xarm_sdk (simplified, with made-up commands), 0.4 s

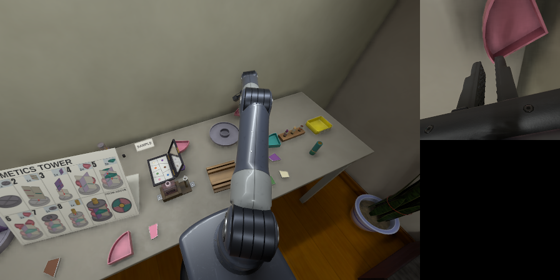R 651 -410 60, 7 -27 -96, 96 26 -1, 15. Base. Camera 11 122 760, 57 -24 -78, -39 -92 0
arm.set_servo_cartesian([651.1, -410.3, 60.0, -179.6, 16.3, 105.3])
arm.set_gripper_position(116)
base.move(0.0, 0.0, 0.0)

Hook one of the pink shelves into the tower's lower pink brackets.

arm.set_servo_cartesian([650.7, -408.8, 46.0, -179.7, 16.2, 105.2])
base.move(0.0, -0.1, 0.0)
